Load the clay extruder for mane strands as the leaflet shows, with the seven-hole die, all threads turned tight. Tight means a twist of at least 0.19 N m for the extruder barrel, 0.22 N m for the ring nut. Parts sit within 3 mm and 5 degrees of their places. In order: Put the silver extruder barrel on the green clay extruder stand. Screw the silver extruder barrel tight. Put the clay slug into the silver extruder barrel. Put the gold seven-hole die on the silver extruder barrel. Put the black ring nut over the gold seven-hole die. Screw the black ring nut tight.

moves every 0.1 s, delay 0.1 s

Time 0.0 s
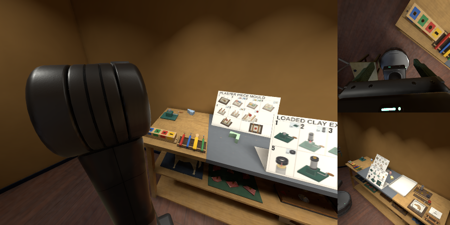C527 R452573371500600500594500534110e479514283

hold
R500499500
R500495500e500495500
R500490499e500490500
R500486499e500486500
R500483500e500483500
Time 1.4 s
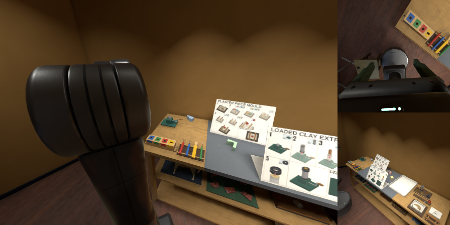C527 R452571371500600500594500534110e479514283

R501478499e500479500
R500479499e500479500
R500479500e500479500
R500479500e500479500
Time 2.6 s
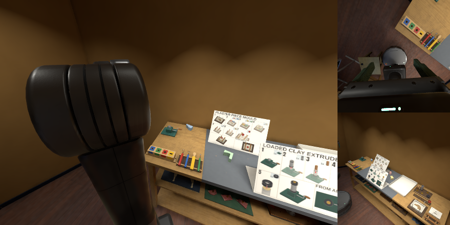C527 R452571371500600500594500534110e479514283

R500478500e500479500
R501478499e500479500
R501480499e500479500
R500484500e500479500
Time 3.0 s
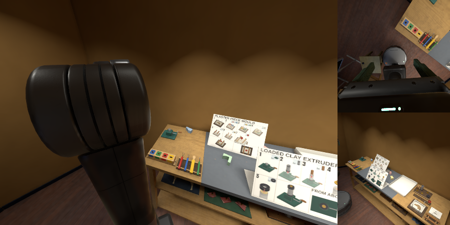C527 R452571371500600500594500534110e479514283

R500488500e500483500
R500493499e500490500
hold
R500499500
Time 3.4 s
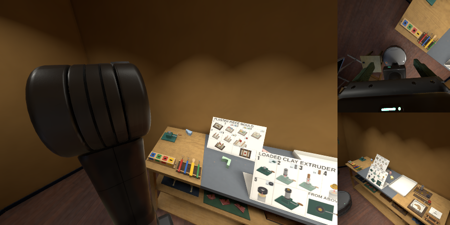C527 R452573371500600500594500534110e479514283

hold
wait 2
B500499500
B499496499
B497492498
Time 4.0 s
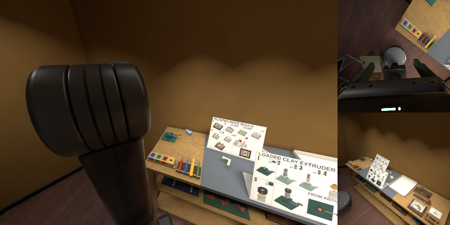C527 R452573372500600500594500534110e479514283

B495488497
B494485496
B493481496
B492477495
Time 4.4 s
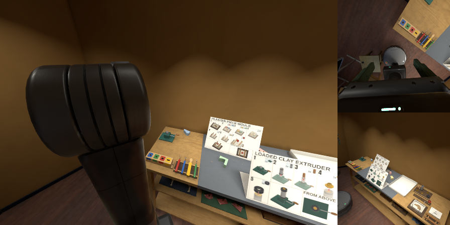C527 R452573372500600500594500534110e479514283

B490473494
B489470493
B487466492
B486463491
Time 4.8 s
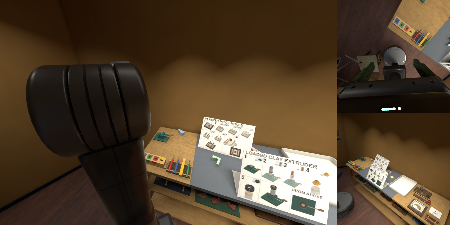C527 R452573372500600500594500534110e479514283

B485460490
B484457490
B483454489
B482451488
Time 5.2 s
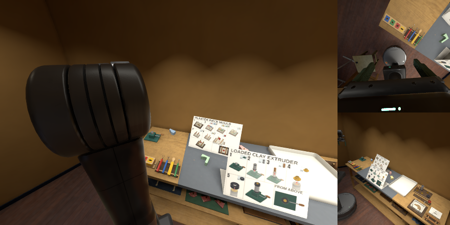C527 R452573372500600500594500534110e479514283

B480449488
B479446488
B479443487
B478441486
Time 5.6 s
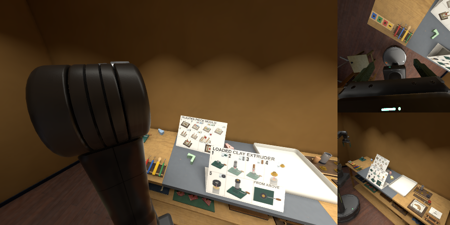C527 R452573372500600500594500534110e479514283

B477440485
B476438485
B476436485
B475435485
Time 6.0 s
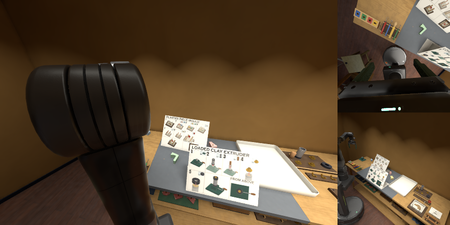C527 R452573372500600500594500534110e479514283

B475434484
B474432484
B474431484
B474431484
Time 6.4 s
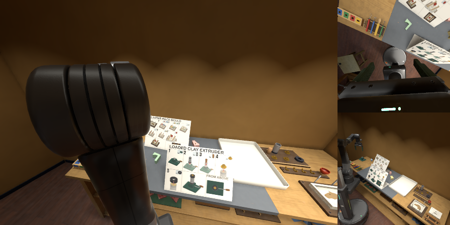C527 R452573371500600500594500534110e479514283

B474431484
B473431483
B473431483
B474431484
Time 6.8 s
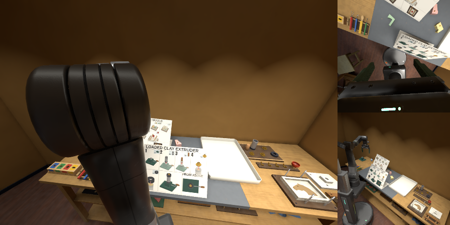C527 R452573371500600500594500534110e479514283

B474431484
B474432484
B474433484
B475434484
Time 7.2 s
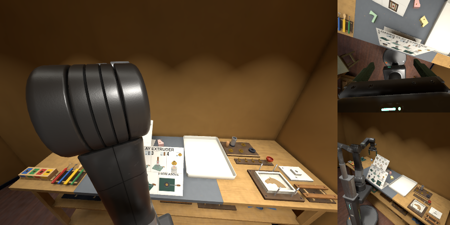C527 R452573371500600500594500534110e479514283

B476435485
B476437485
B477439485
B477441486
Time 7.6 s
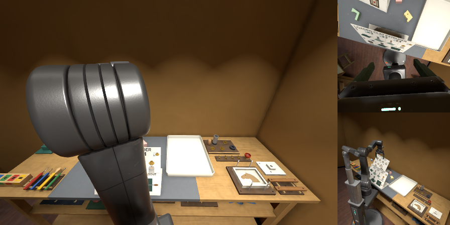C527 R452573371500600500594500534110e479514283

B478443487
B479445487
B480447487
B481450488
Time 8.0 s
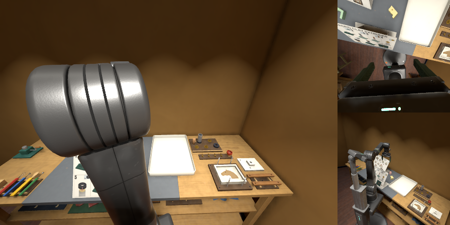C527 R452573372500600500594500534110e479514283

B483453489
B484455490
B484458490
B485462491
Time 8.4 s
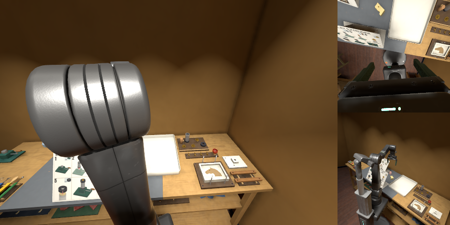C527 R452573371500600500594500534110e479514283

B487465492
B489468493
B490472493
B491476494
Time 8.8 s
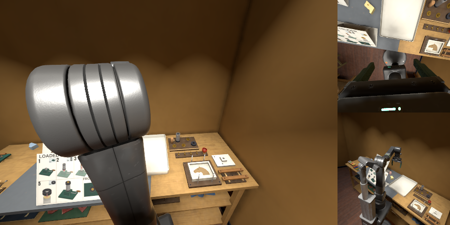C527 R452573372500600500594500534110e479514283

B492479495
B493483496
B495487497
B497490498
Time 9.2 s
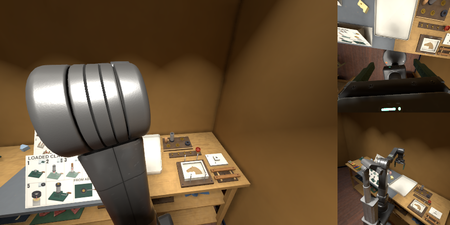C527 R452573371500600500594500534110e478514283

B498494499
hold
hold
hold
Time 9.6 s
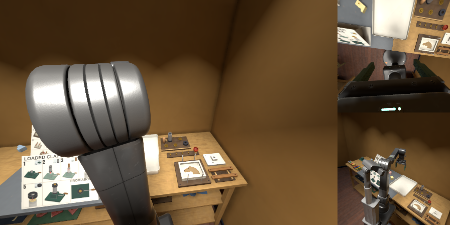C527 R452573371500600500594500534110e478514283

hold
hold
B501499500
B510497500
